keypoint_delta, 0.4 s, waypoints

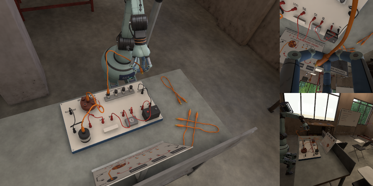R 87 730 712, 15 90 -40, 95 -2 32, 11, tips 0 -17 133, 10 8 130, -8 7 130. Base. Camera 1047, 8 79 61, 99 -10 0

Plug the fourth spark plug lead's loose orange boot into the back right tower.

R499500500511500504491500497t500512492i494491494m503490495 B491456499
